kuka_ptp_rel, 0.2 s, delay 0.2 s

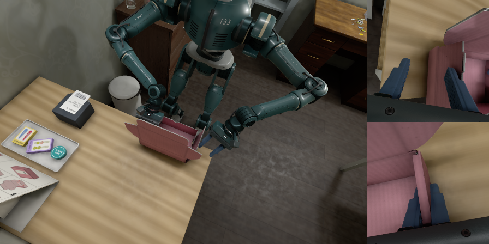R joints 78 24 -99 91 -142 64 -101, 585 -64 828, 63 4 -77, 7 -100 1, 9. L joints 83 59 -90 103 -105 47 -130, 558 217 912, 52 -35 -78, -8 -93 36, 51. Torso joints 352. Base. Camera 900 180 1632, -49 -12 -86, -43 90 12

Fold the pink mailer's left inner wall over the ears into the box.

R: GRIP(0.0)
L: PTP_REL {A1 -0.38, A2 -3.44, A3 -0.32, A4 0.50, A5 -5.67, A6 1.54, A7 4.94}
L: GRIP(62.1)
